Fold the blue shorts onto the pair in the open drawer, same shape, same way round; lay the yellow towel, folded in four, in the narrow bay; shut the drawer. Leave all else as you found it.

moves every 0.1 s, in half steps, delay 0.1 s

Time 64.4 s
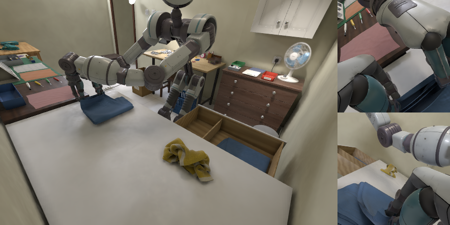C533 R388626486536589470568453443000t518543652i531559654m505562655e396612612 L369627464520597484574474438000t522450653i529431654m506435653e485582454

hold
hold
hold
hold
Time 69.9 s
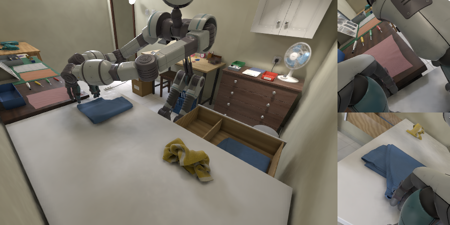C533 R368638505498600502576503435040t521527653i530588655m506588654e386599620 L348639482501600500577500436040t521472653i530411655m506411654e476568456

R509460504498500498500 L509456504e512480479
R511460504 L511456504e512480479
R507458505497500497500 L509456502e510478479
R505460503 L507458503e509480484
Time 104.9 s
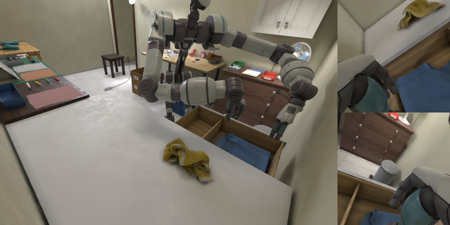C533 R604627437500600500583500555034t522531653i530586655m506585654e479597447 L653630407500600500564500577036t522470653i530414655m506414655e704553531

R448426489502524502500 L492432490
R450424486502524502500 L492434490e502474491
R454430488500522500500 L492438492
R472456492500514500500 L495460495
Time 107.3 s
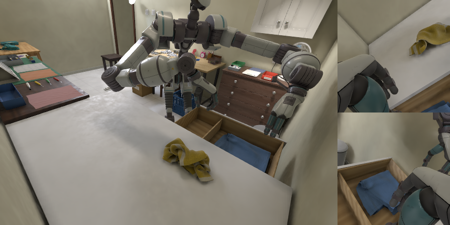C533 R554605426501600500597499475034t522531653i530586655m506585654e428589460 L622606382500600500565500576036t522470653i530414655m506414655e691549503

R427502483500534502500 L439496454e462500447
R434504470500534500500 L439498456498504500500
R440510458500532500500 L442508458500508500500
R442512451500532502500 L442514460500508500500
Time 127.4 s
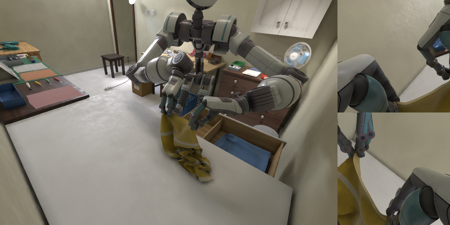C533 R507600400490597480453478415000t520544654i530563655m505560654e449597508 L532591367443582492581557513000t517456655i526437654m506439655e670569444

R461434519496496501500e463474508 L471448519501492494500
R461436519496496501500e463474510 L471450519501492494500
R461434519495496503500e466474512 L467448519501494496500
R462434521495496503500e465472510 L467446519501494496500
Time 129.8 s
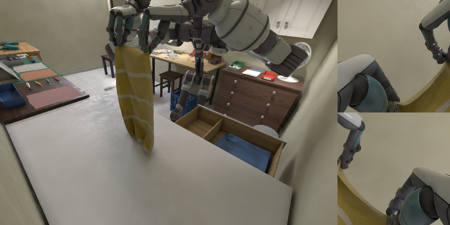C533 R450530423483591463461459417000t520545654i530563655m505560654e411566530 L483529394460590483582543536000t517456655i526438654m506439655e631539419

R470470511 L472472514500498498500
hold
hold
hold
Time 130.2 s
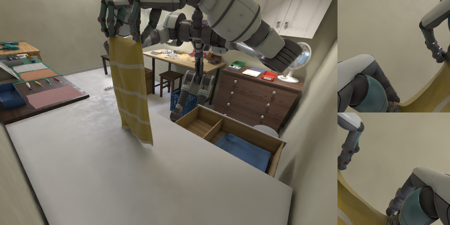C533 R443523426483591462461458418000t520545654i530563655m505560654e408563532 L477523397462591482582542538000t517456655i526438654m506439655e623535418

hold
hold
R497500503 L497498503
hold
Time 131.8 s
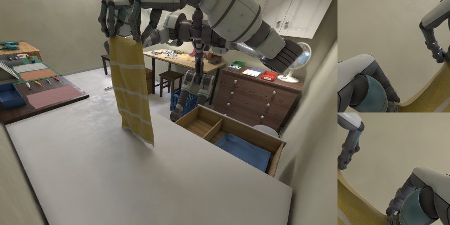C533 R444523426482591462461458418000t520545654i530563655m505560654e408563532 L477523397462591482582542538000t517456655i526438654m506439655e623535418

hold
hold
hold
hold
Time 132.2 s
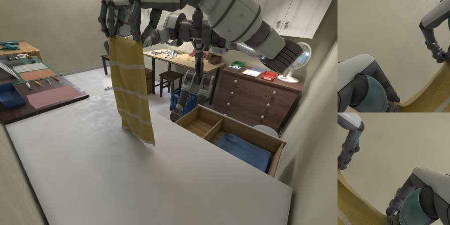C533 R444523426482591462461458418000t520545654i530563655m505560654e408563532 L477523397462591482582542538000t517456655i526438654m506439655e623535418

hold
hold
hold
hold
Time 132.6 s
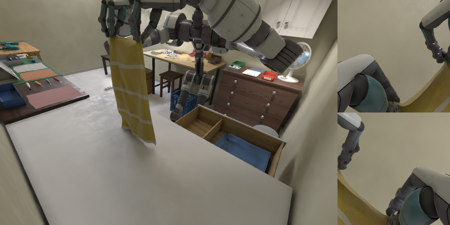C533 R444523426482591462461458418000t520545654i530563655m505560654e408563532 L477523397462591482582542538000t517456655i526438654m506439655e623535418

hold
hold
hold
hold
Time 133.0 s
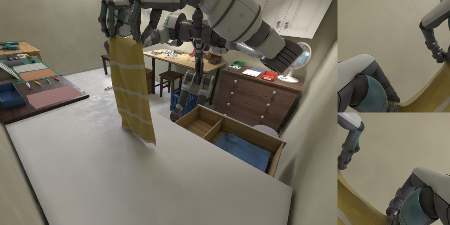C533 R444523426482591462461458418000t520545654i530563655m505560654e408563532 L477523397462591482582542538000t517456655i526438654m506439655e623535418

hold
hold
hold
hold
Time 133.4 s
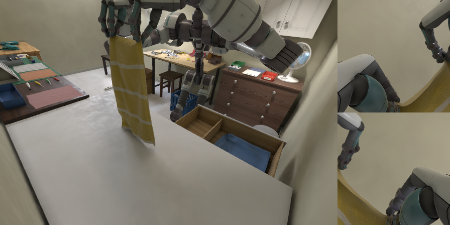C533 R444523426482591462461458418000t520545654i530563655m505560654e408563532 L477523397462591482582542538000t517456655i526438654m506439655e623535418

R488496492 L488496490503500493500
R476492483502500500500 L475492481506500489500
R466492477 L464490475507500486500
R466494475503500497500 L466494475507500484500
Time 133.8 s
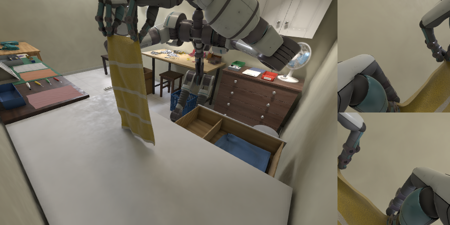C533 R441522423483591463461459417000t520545654i530563655m505560654e408562532 L474522395466593485584537539000t517456655i526438654m506439655e619533417

R468492476e497484497 L468490474507500484500
R471488478502500500500 L470488476507500486500
R471490478502500500500 L470490476505498487500e447464499
R470492476503500497500 L470492476505498487500
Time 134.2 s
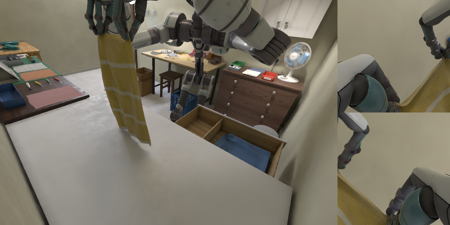C533 R434520418484592465461461417000t520545654i530563655m505560654e408559531 L468520390476597490588525540000t517456655i526438654m506439655e606527416

R468492476503500497500 L470490474505500485500
R466492477 L468492474507500484500
R467492479502500500500 L468490474507500486500
R469492478504500499500 L468492476505500487500
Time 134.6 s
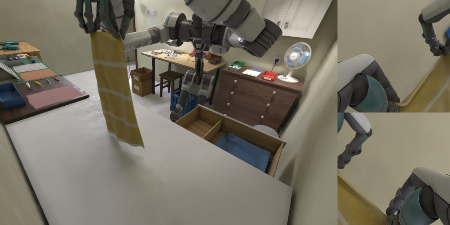C533 R428519413485593467460464416000t520545654i530563655m505560654e408557529 L462519385487599495590514542000t517456655i526438654m506439655e594520417

R471490478 L470490474505500485500
R471492478502500500500 L470492474505498485500
R469492478502500500500 L468492474505498487500
R468492476504500499500 L468494474505500487500
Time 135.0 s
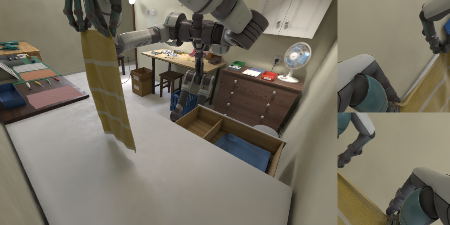C533 R421517409486594470460467415000t520545654i530563655m505560654e409554526 L456517379498600500591502542000t517456655i526438654m506439655e580513419

R468492476 L470492474505500485500
R471492480502500500500 L472492477505500487500
R479496488 L483494487502500491500
hold
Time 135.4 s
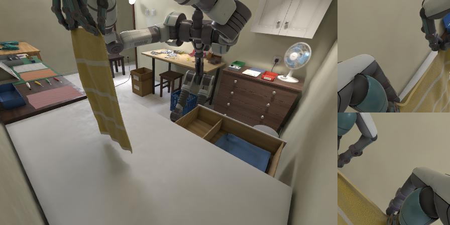C533 R415516404487595472460469414000t520545654i530563655m505560654e410551524 L450516375507600505590492542000t517456655i526438654m506439655e564506425

L502498498
hold
hold
hold
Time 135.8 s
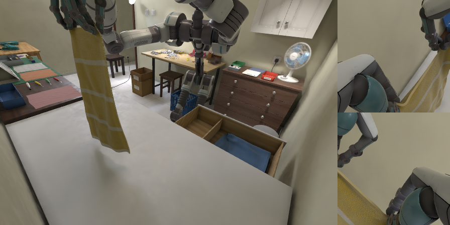C533 R415516404487595472460469414000t521545654i530563655m505560654e410551523 L449515374508600504590491542000t517456655i526438654m506439655e561505426

R498500502
hold
hold
L504500499
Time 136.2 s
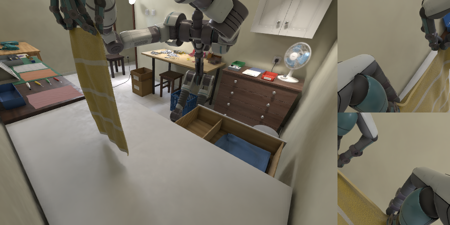C533 R415516404487595472460469414000t521545654i530563655m505560654e410551523 L449515374508600504590491542000t517456655i526438654m506439655e562505426

hold
hold
R490508490 L493508487
R481516480 L483516477
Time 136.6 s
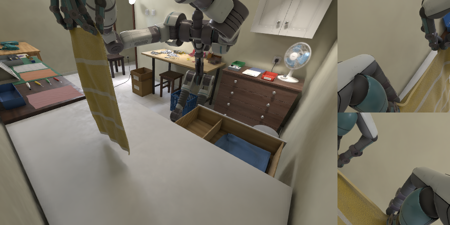C533 R415516404487595472460469414000t521545654i530563655m505560654e410551523 L449515374508600504590491542000t517456655i526438654m506439655e562505426

R476520473 L477522472
R476522475 L478522474
R492528493498500500500e494514511 L496528491497500505500e514514491
R511538514496500501500 L513534512494500510500
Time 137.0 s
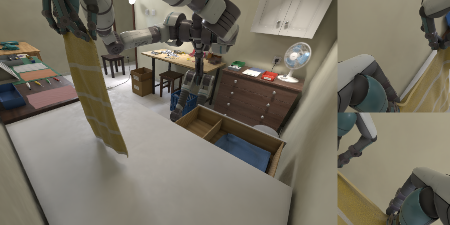C533 R410520399487595472460469414000t521545654i530563655m505560654e411551522 L444520369508600504590491542000t517456655i526438654m506439655e555505429

R522542526495500503500 L527540521494500511500
R526540527 L528538525494500511500
R523540530498500502500 L526540527496500509500
R523542532498500500500 L528540533497500507500
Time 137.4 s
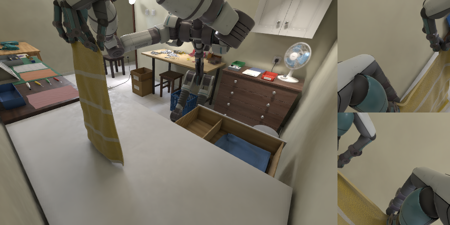C533 R415528403486594469460466415000t521545654i530563655m505560654e409558528 L449528374500600500591500542000t517456655i526438654m506439655e568514422

R524540536 L528538535
R529538537 L531536536499500504500
R531536536 L532534536499502504500
R531536536500500502500 L532536534499502504500e561530491
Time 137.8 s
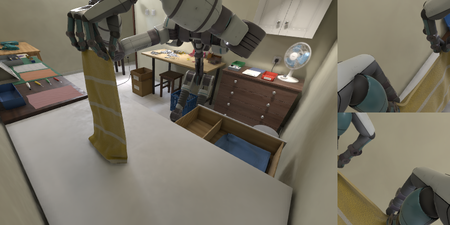C533 R420536410486593468460465415000t521545654i530563655m505560654e408566534 L454535380497600498590504543000t517456655i526438654m506439655e581522418

R528536535 L532536534499500504500e556526492
R526538535500500500500 L530538534499500504500e556528494
R526538535 L531538536499500504500
R529538537500500500500 L531538536499500504500
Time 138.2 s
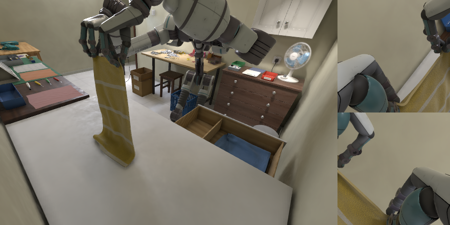C533 R426543417485593467460464416000t521545654i530563655m505560654e407571540 L460543387494600496590507542000t517456655i526438654m506439655e592528416

R529536537 L530538534499500504500
R528536535e495520534 L532536534499502504500
R526536535500500500500e495518534 L531536536499502504500
R528536535e497520533 L531536536499500504500
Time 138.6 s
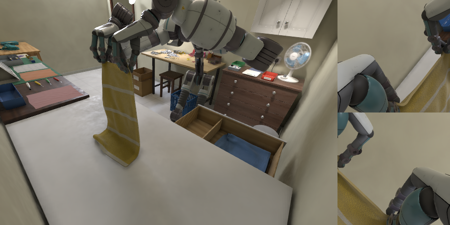C533 R431550424485593466461463416000t521545654i530563655m505560654e407577547 L466550394491599495590511542000t517456655i526438654m506439655e602534416

R529538537500500500500 L531540536499500504500
R528536535 L531536536499500504500
R528538535 L532540536
R528538535 L531538536500502502500
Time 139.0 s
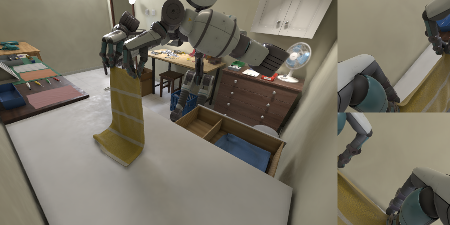C533 R437558431485593466460462416000t521545654i530563655m505560654e407581554 L472558401488599494590514542000t517456655i526438654m506439655e611540416

R528538535 L532540536e544520507
R528538535 L531538538e538516506
R528538535 L531538536500500502500e541516507
R528536535 L531540536
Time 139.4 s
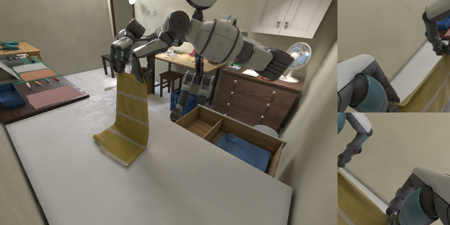C533 R443566438485593466461462416000t521545654i530563655m505560654e407586560 L478566408487599494590515542000t517456655i526438654m506439655e619544418

R528538535 L532538536
R528538535 L531538538500500500500
R528538535e503514530 L531538536
R528538535e503512530 L531538536
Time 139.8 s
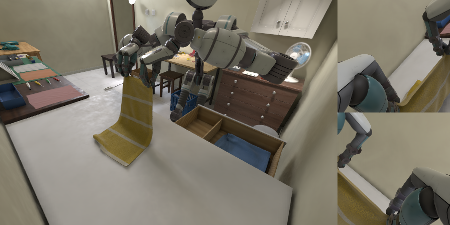C533 R450574445485593466461462416000t521545654i530563655m505560654e408591567 L484574415486599493589516542000t517456655i526438654m506439655e626548419

R526538535 L531540536500502502500
R528538535 L531538536498502502500
R528538535 L530540534
R525534531 L528536533500500500500
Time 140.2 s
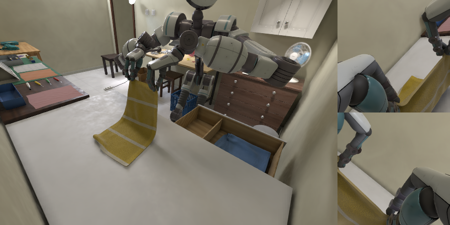C533 R455582452485593466461462416000t521545654i530563655m505560654e409594573 L490581423484598493589517541000t517456655i526438654m506439655e634553422

R517522521 L519524520
L508508508
hold
hold
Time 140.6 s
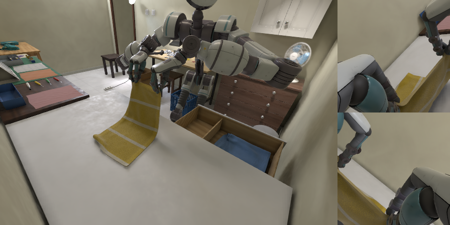C533 R458586456485593466461462416000t521545654i530563655m505560654e410597577 L493585426484598493589517542000t517456655i526438654m506439655e638555424

hold
hold
hold
hold
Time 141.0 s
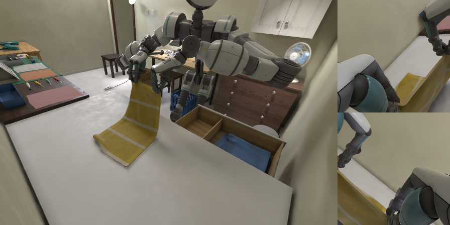C533 R458586456485593466460463416000t521545654i530563655m505560654e410597577 L493585426484599493589517542000t517456655i526438654m506439655e638555424

hold
hold
hold
hold
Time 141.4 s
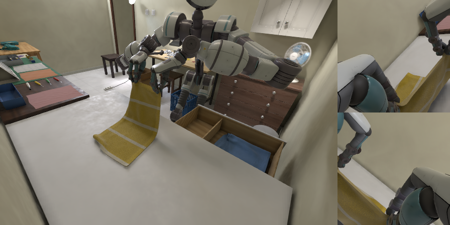C533 R458586456485593466460463416000t521545654i530563655m505560654e410597577 L493586426484599493589517542000t517456655i526438654m506439655e638555424

hold
hold
R490506482502498500500 L493508485
R482514465504498499500 L485514470500498498500e487498495
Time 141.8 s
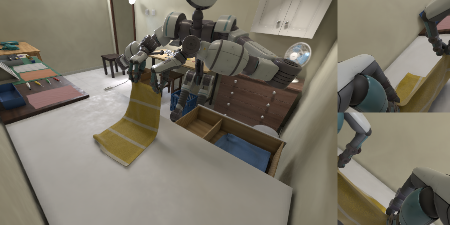C533 R458586456485593466461463416000t521545654i530563655m505560654e410597577 L493586426484599493589517542000t517456655i526438654m506439655e638555424

R478518456504498499500 L481520461502498498500
R478518456504498499500e498496482 L481518459502498498500
R478518458504498499500 L483518461502498498500
R478516458503496497500 L484516463500496498500
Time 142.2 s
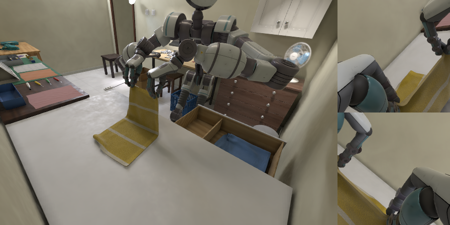C533 R454590447486594469461466414000t521545654i530563655m505560654e411597573 L489590418486599494589515543000t517456655i526438654m506439655e635556423

R478516458503496497500 L484516463
R476516458503498497500 L483518461502498498500
R478516456505498497500 L483518461502498498500
R478516454508496498500 L483516461501498496500
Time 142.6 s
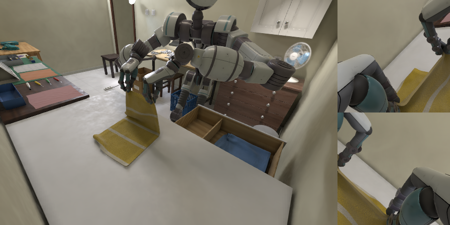C533 R450593439488595472462469413000t521545654i530563655m505560654e411597569 L486593411488599494588513545000t517456655i526438654m506439655e630557422

R478514454508496498500 L483516461501496496500e474496493
R478516456509498496500 L483516459503496495500e474494493
R478516456509498496500 L481516461503498495500
R478516454507498496500 L483514459501498496500
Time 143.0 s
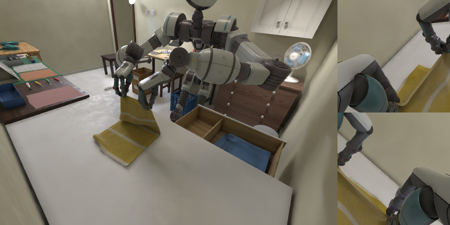C533 R446597430491597478463476410000t521545654i530563655m505560654e413596562 L482597403492600496588509547000t517456655i526438654m506439655e625557421

R478516454507496496500e503488467 L483516459501498496500
R478514454507496496500 L483516461503496495500
R478514454510496498500 L483514461503496495500
R478518456510498498500 L483518461501498494500
